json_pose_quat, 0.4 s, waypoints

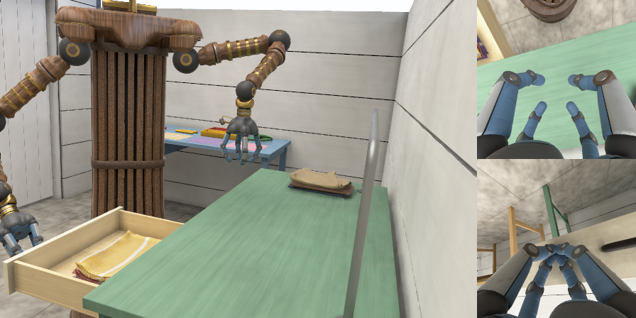R 620 -357 705, 64 44 -63, 16 72 67, 2, tips 0 -12 180, 11 -1 180, -1 10 180, -11 -2 180. L 457 404 998, 0 -1 -100, -98 17 0, 70, tips 0 45 179, 45 0 179, 0 -45 179, -44 0 178. Base. Camera 1890 -167 1343, -91 36 -22, 35 93 7
{"right": {"position": [0.620, -0.357, 0.705], "rotation": [0.290, 0.196, 0.882, 0.316], "gripper": 0.002, "thumb": [0.000, -0.012, 0.180], "index": [0.011, -0.001, 0.180], "middle": [-0.001, 0.010, 0.180], "ring": [-0.011, -0.002, 0.180]}, "left": {"position": [0.457, 0.404, 0.998], "rotation": [0.002, 0.642, -0.766, 0.002], "gripper": 0.070, "thumb": [0.000, 0.045, 0.179], "index": [0.045, 0.000, 0.179], "middle": [0.000, -0.045, 0.179], "ring": [-0.044, 0.000, 0.178]}, "base": [0.000, 0.000, 0.000]}

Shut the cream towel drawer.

{"right": {"position": [0.631, -0.343, 0.705], "rotation": [0.283, 0.196, 0.886, 0.311], "gripper": 0.000, "thumb": [0.000, -0.007, 0.177], "index": [0.004, -0.002, 0.176], "middle": [-0.003, 0.003, 0.176], "ring": [-0.004, -0.002, 0.177]}, "left": {"rotation": [0.002, 0.637, -0.771, 0.002], "index": [0.045, 0.000, 0.178], "ring": [-0.045, 0.000, 0.178]}}
